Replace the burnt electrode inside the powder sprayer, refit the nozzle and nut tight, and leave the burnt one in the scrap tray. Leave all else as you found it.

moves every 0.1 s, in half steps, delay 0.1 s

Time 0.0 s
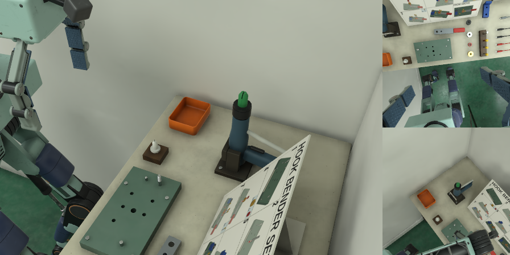C543 R450596373501600499472500404138e384519432

hold
B503503500
B510510500
B517517500
B520521500
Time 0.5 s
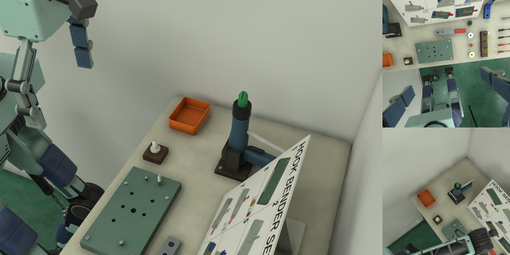C543 R455596376501600500472500404138e389519434

B517518500
B510510500
hold
hold
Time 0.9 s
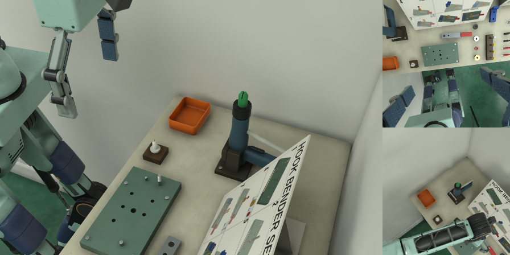C543 R462596379500600499472499404138e395519438

hold
hold
hold
R522506514500530500460
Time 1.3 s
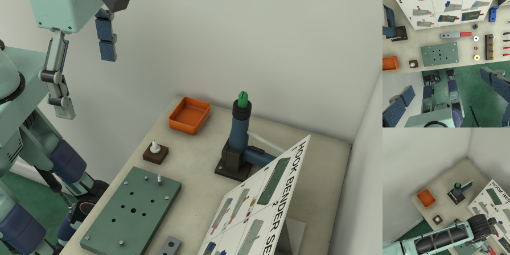C543 R461596379501600499472500404138e395519437

R548514530502562501460
R568520543501584503460
R573520546499594502460e572518547
R576520549498598499460e572524552
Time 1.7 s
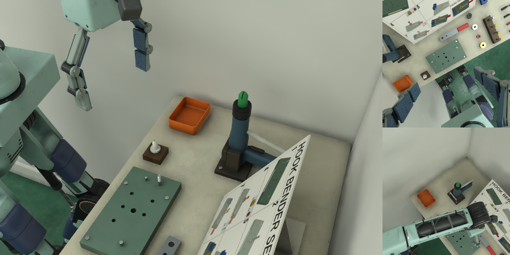C543 R473600387499600500425499434105e408522445

R577522552499600497460e575530556
R576522549499600497471e574536553
R577522548498602499500e574542553
R577522550500600500500e573548550
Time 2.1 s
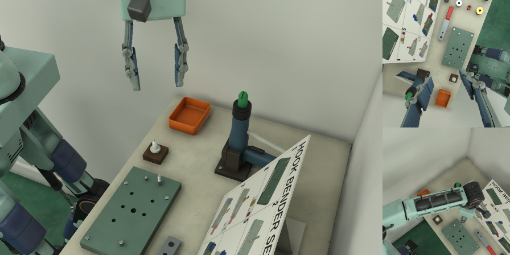C543 R490605398499600500400500504062e425530457

R577522550501600498500e570552546
R577522550499602497500e568556543
R576522549499600497500e562560537
R579524551501600498500e561564530
